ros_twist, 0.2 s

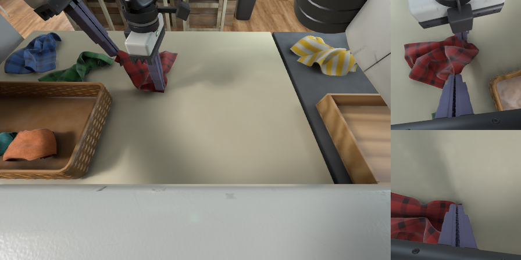R 494 109 804, 0 0 -100, -99 12 0, 2. L 538 227 886, 1 -33 -94, -99 15 -7, 2. Base. Head 0 60. Camera 137 0 1144, 50 0 -87, 0 -100 0

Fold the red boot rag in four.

right_twist: {linear: {x: -0.001, y: -0.024, z: 0.102}, angular: {x: -0.02, y: -0.04, z: 0.02}}
right_gripper: {position: 0.000}
left_twist: {linear: {x: -0.015, y: -0.012, z: 0.052}, angular: {x: 0.04, y: -0.06, z: 0.07}}
left_gripper: {position: 0.000}
cmd_vel: {linear: {x: 0.000, y: 0.000}, angular: {z: 0.00}}
head: {pan: 0.00, tilt: 0.00}
